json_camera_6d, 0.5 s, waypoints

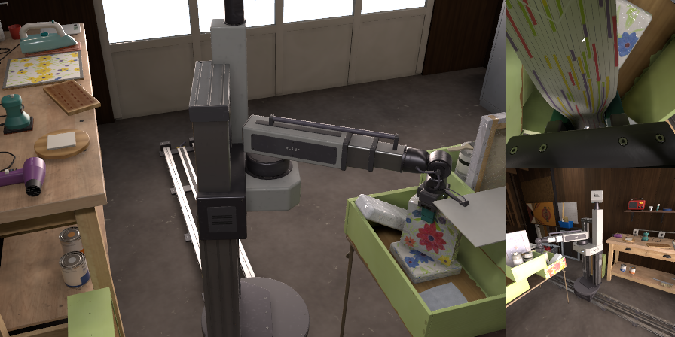R 544 143 1651, 4 84 54, -67 43 -61, 27. Base. Camera 1241, -1 -83 -56
{"arm": {"position": [0.544, 0.143, 1.651], "rotation": [0.745, 0.339, -0.575, -0.666, 0.426, -0.612], "gripper": 0.027}, "base": [0.000, 0.000, 0.000]}

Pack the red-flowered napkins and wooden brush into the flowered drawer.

{"arm": {"position": [0.546, 0.143, 1.652], "rotation": [0.727, 0.344, -0.594, -0.686, 0.411, -0.601], "gripper": 0.026}, "base": [0.000, 0.000, 0.000]}
